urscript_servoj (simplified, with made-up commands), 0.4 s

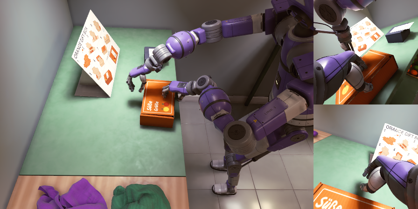R joints 86 12 -73 56 43 -52 61, 677 -2 918, 3 26 -96, 100 -9 0, 23, tips 15 28 124, 21 66 126, 4 66 126, -12 66 121. L joints 75 34 -85 111 14 -60 71, 494 -2 894, 19 -13 -97, -92 34 -22, 51, tips 15 -14 124, 21 -79 125, 4 -81 125, -13 -80 122. Torso joints 479. Base. Camera 565 798 1773, 0 -64 -77, -100 -8 6
right: servoj([1.5088, 0.2063, -1.2803, 0.9816, 0.7430, -0.9131, 1.0567])
right: rq_move(193)
right: set_thumb([0.015, 0.028, 0.124])
right: set_index([0.021, 0.066, 0.126])
right: set_middle([0.004, 0.066, 0.126])
right: set_ring([-0.012, 0.066, 0.121])
left: servoj([1.3172, 0.5958, -1.4867, 1.9300, 0.2359, -1.0451, 1.2389])
left: rq_move(120)
left: set_thumb([0.015, -0.014, 0.124])
left: set_index([0.021, -0.079, 0.125])
left: set_middle([0.004, -0.081, 0.125])
left: set_ring([-0.013, -0.080, 0.122])
set_torso([0.479])
set_base([0.000, 0.000, 0.0000])

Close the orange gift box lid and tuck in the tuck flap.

right: set_thumb([0.015, 0.027, 0.125])
left: servoj([1.3132, 0.5865, -1.4943, 1.9144, 0.2600, -1.0477, 1.2287])
left: rq_move(126)
left: set_middle([0.004, -0.076, 0.125])
set_base([0.000, 0.000, -0.0002])
